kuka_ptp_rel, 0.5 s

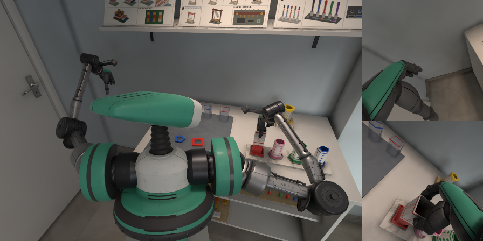R joints 132 119 -88 137 77 -84 34, 385 -441 151, 0 0 -100, 95 -32 0, 40, tips 15 19 124, 24 74 125, 6 74 125, -10 43 56, -22 42 51. L joints 106 43 -42 73 58 -98 15, 669 328 287, 0 0 -100, -100 0 0, 96, tips 15 12 123, 21 -106 124, 4 -106 125, -13 -107 122, -28 -104 102. Torso joints 114. Base. Camera -359 -80 784, 81 2 -59, -2 -100 -5

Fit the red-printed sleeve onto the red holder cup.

R: PTP_REL {A1 -3.44, A2 4.22, A3 -7.74, A4 2.43, A5 -6.90, A6 8.33, A7 0.61}
R: GRIP(25.0)
R: SET_thumb({thumb_x 2.0, thumb_y -0.3, thumb_z -0.1})
L: PTP_REL {A1 0.12, A2 -0.07, A3 -0.01, A4 -0.17, A5 -0.02, A6 0.00, A7 -0.08}
